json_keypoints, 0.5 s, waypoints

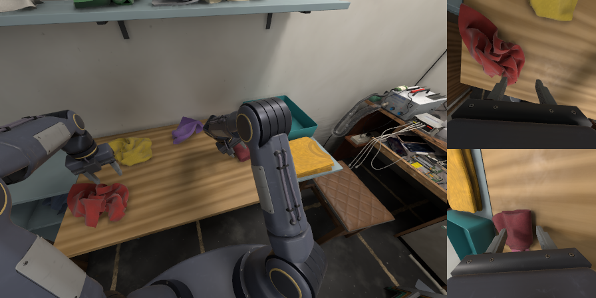R 546 -240 830, 6 -53 -85, -8 84 -53, 62. L 467 277 940, 0 0 -100, 25 -97 0, 60. Base. Camera 50 -21 1422, 65 -19 -73, -28 -96 0
{"right": {"points": [539.1, -177.1, 931.8, 549.9, -275.1, 851.9, 543.1, -205.5, 808.2]}, "left": {"points": [467.3, 277.0, 1060.2, 477.1, 237.9, 940.3, 457.3, 315.9, 940.2]}, "base": [0.0, 0.0, 0.000]}

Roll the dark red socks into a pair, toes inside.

{"right": {"points": [540.3, -185.0, 915.3, 550.6, -283.9, 836.5, 543.8, -214.7, 792.0]}, "left": {"points": [467.4, 276.9, 1060.2, 477.1, 237.7, 940.3, 457.4, 315.7, 940.2]}, "base": [0.1, -0.1, 0.000]}
